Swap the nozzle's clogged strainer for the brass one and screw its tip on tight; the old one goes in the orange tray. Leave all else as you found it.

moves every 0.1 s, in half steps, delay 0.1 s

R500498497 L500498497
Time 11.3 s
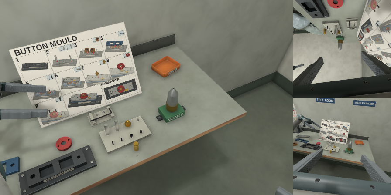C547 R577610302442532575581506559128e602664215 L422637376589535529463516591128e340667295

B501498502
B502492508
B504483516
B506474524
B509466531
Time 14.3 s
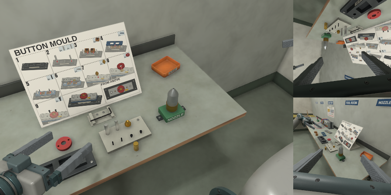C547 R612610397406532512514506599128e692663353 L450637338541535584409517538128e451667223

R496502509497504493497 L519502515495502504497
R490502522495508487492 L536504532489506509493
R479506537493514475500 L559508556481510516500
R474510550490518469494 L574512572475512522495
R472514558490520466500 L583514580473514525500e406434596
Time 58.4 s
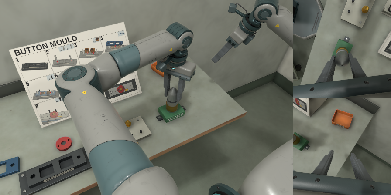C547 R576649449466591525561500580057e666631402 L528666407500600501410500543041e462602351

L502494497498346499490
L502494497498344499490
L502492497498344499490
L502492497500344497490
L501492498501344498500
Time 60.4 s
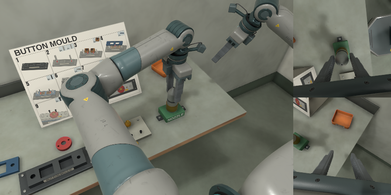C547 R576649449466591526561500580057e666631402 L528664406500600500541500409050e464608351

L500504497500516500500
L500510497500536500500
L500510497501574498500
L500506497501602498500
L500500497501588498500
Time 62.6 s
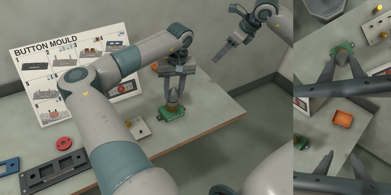C547 R576649449466591526561500580057e666631402 L528666406500600499400500497041e463602352

L503498500502654497500
L503498500502654497500
L503498500502654497500
L503498500501654498500
L504498498501654498500
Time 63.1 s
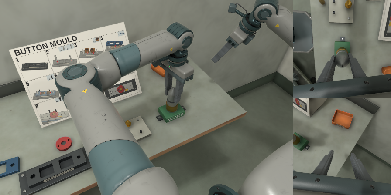C547 R576649449466591526561500580057e666631402 L527666406500600500448500585041e463600351

L504498498501646498500
L504498498500608497500
hold
hold
hold
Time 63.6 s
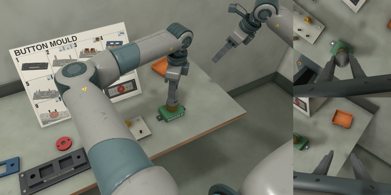C547 R576649449466591526561500580057e666631402 L527666407500600500530500595041e462599352

hold
hold
L505498496500456497500
L505498496500414497500
L505498496500378497500
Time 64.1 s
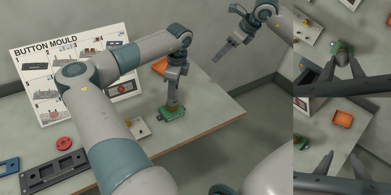C547 R576649449466591526561500580057e666631402 L527666406500600500524500597041e462599351

L505498496500362497500
L504498498500356497500
L504498498500356497500
L504498498500356497500
L504498498500354497500
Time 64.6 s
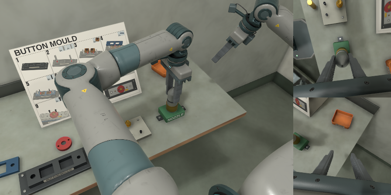C547 R576649449466591526561500580057e666631402 L527666406500600500446500584041e462600351

L504498498500354497500
L503498500500354497500
L503496500500354497500
L503494500500354497500
L503494500500354497500
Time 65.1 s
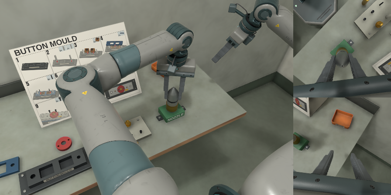C547 R576649449466591526561500580057e666631402 L528666406500600500400500503041e463602351

L503492500501354498500
L500492500501354498500
L500490500500354500500
L500490500500354500500
L500488500500356500500
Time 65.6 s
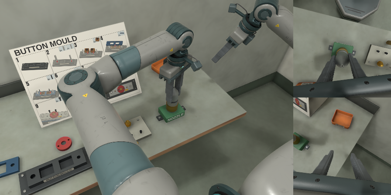C547 R576649449466591525561500580057e666631402 L528666406500600500442500418041e463605351

L500486497500356500500
L500486497500362500500
L500492497500398500500
hold
hold
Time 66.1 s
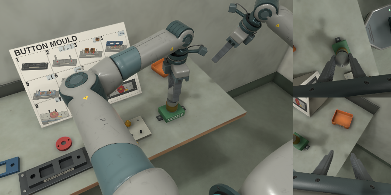C547 R577649449466591526561500580057e666631402 L528664406500600500531500405041e464607351

hold
hold
hold
L500482497
L500466497500502500500
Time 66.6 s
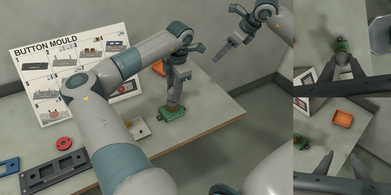C547 R576649449466591526561500580057e666631402 L528664407500600500541500409041e464607351

L498444496500510500500
R496496495 L492428497500518500500
R483498483500498500500 L468430500504522501500
R462498466500494500497 L439444504509520504500
R439500445500492500500 L402470507513514506500
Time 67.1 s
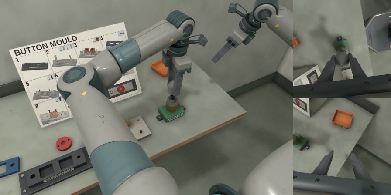C547 R576649449466591525560500580057e666631402 L527655407500600500534500406041e463601352

R418498428501488498500 L377488512519510508500
R403500415501486498500e433504522 L363502511520506509500
R397500411500486500497e434486527 L357508512520504509500
R394500407500486500500e430486527 L355510511519504511500
R393500406499484502500e417492525 L355510511519504511500
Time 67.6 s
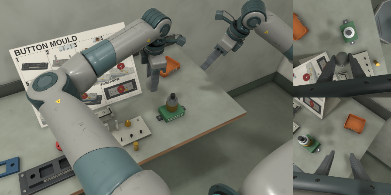C547 R561650436465591523554499584051e655632406 L504652409496599512526513404041e448599341

R393500406500484500500e416484526 L355510511521504512500
R394502404500484500496e408486523 L354510513522504510500
R394500404500484500500 L354508513522504510500
R397504406499484502500 L357508512522502510500
R413520422499488502500 L365506511522502510500
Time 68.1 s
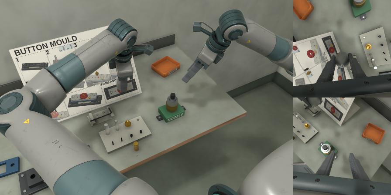C547 R539650418463591520546499589047e639629411 L476655413490596526522527406041e434601327

R434540441500490500500 L375506511519502511500
R462556464 L399504508516502509500
R482562480500496500493 L425502506513502506500
R496556492 L456500503
R501546496499500502500 L477498501
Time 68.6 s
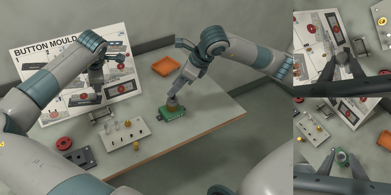C547 R526658407462591517540499592046e627634410 L453657415485592537519540410041e425603314

R503528500
R501514498
hold
R501500498
hold
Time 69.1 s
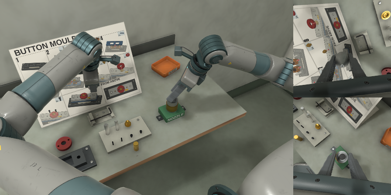C547 R526664407461591517540500592040e628638408 L449657415484591539519541411041e424603312

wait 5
R506498499 L506496499
hold
hold
R503498500
hold
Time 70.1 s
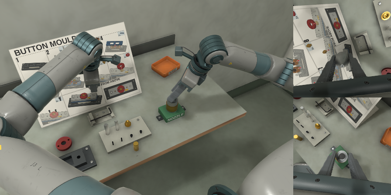C547 R527665407461591517540500592040e629638408 L450657415484591539519541411041e424603313

L501496498
hold
R501498498500500500490
R501496498
R501496498500500500475
hold
R501496498
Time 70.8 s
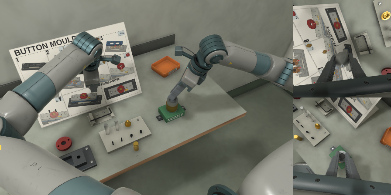C547 R527664407462591517540500592018e629638408 L450657416484591539519541411041e424603313

hold
R501494498502500501500
R501482498
R501470498
R501456498
R500448500
R501436506500502500500
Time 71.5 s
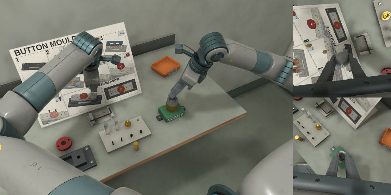C547 R527661407461591517540500592018e628636409 L450657416484591539519541411041e424603313

R501432520500504500500
R501452554500514500500
R498476594502524501500
R498498625502530501500
R498508643502534501500
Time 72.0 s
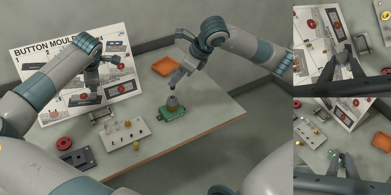C547 R526651414462591519545500589018e626630411 L450657415484591539519541411041e424603313

R497512647503536502500
R499514648503536502500
R496516649503536502500
R498516650503536502500
R498514650503538502500
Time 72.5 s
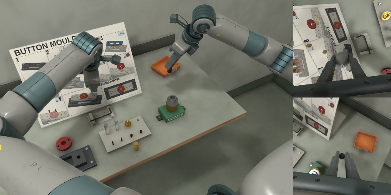C547 R525654445468590528566500575018e623626413 L450657416484591539519541411041e424603313

R499514648503538502500
R500518644504538501500
R500524636504536501500
R499544607504526501500
R501564572503518500500
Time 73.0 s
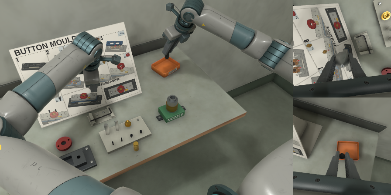C547 R525657472474590535581500558018e616623413 L450657416484591539519541411041e424603313

R502570538
R501564516502504501500
R502542504
R501524498
hold
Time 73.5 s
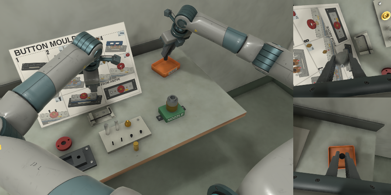C547 R524669481477590538586500552018e612626412 L450657416484591539519541411041e424603312

hold
hold
hold
R501518498
R501540498
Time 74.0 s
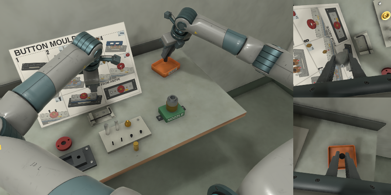C547 R524671481477590538586500552018e612627412 L450657416484591539519541411041e424603312

R502554497
R504556498
R503544500
R501534498502500501526
R501520498
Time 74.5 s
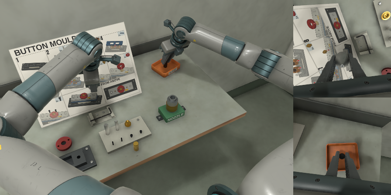C547 R524681481477590538586500552018e612631410 L450657416484591539519541411041e424603312

hold
R501502498500500500500
hold
hold
hold
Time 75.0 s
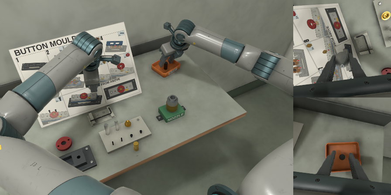C547 R524683481477589538586500552044e612632410 L450657416484591539519541411041e424603312

R504472498
R502446497
R500416490
R494402477500498500500e492466511
R486408446500490500500
R479424415500480500500
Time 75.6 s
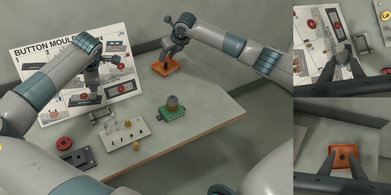C547 R524673480477589538586500552044e612628411 L450657416484591539519541411041e424603312

R471446385498474499500
R465458368498470499500
R463468357498470499500
R463470354498468499500
R462472352498468499500
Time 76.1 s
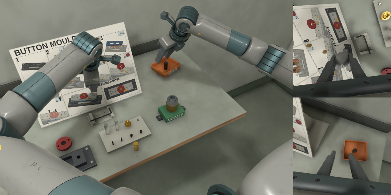C547 R517661457471589534575500566044e615628412 L450657415484591539519541411041e424603312

R462472352498468499500
R462472352498468499500
R462474352498468499500
R459478352498468499500
R461484350498468499500
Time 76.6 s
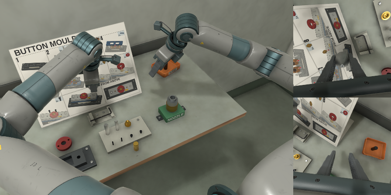C547 R510656431465590528561499579044e612629411 L450657416484591539519541411041e424603313

R461494353498468499500
R462502352498468499500e446524479
R464512353498468499500
R464518353498468499500
R463524354498468499500
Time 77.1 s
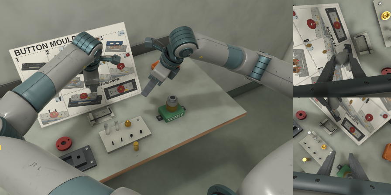C547 R501655400460590519541499591044e600633407 L450657415484591539519541411041e424603313

R463526354498468499500
R463528354498468499500
R466532359498470499500
R474546384498476499500
R481560416499482502500
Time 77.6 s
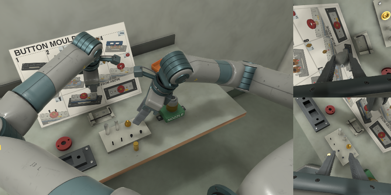C547 R494661374458590510522499598044e589637402 L450657415484591539519541411041e424603313

R490566452499490502500
R497560476
R501542491
hold
hold
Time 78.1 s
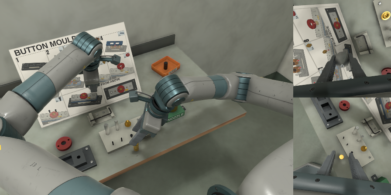C547 R491672363458590507515500599044e588644397 L450657416484591539519541411041e424603313

hold
hold
R503514500500500500497
R503532502
R503544502500500500495
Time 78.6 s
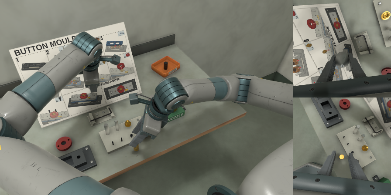C547 R491674363458590506515500599041e588645397 L450657415484591539519541411041e424603313

R503546502
R503540500
R502532497
R502520497
hold
